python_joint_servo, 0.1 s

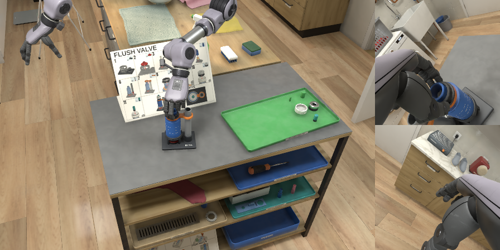R joints 44 -7 53 154 67 -143, 706 -140 1159, 0 0 -100, 87 -50 0, 96, tips 15 -12 123, 26 105 124, 5 106 125, -16 106 122, -40 102 103. L joints 1 0 82 -21 -49 35, 484 316 1010, 1 2 -100, -90 -43 -2, 35, tips 16 -24 124, 23 -74 125, 5 -73 124, -12 -41 57, -27 -39 52. Torso joints 772. Base. Camera 1226 1050 1916, -55 -48 -68, -66 75 0
right.servo_j([0.764, -0.114, 0.925, 2.685, 1.162, -2.495])
right.gripper.move(0.096)
right.move_thumb(0.015, -0.012, 0.123)
right.move_index(0.026, 0.105, 0.124)
right.move_middle(0.005, 0.106, 0.125)
right.move_ring(-0.016, 0.106, 0.122)
right.move_little(-0.040, 0.102, 0.103)
left.servo_j([0.012, -0.002, 1.426, -0.369, -0.862, 0.603])
left.gripper.move(0.035)
left.move_thumb(0.016, -0.024, 0.124)
left.move_index(0.023, -0.074, 0.125)
left.move_middle(0.005, -0.073, 0.124)
left.move_ring(-0.012, -0.041, 0.057)
left.move_little(-0.027, -0.039, 0.052)
torso.move(0.772)
base.move(0.000, 0.000, 0.000)

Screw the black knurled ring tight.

right.servo_j([0.757, -0.113, 0.939, 2.686, 1.169, -2.500])
left.servo_j([-0.017, 0.080, 1.478, 0.002, -0.820, 0.130])
left.gripper.move(0.020)
left.move_thumb(0.020, -0.063, 0.108)
left.move_index(0.021, -0.052, 0.119)
left.move_middle(0.005, -0.053, 0.118)
left.move_ring(-0.012, -0.042, 0.056)
left.move_little(-0.027, -0.040, 0.051)
torso.move(0.771)
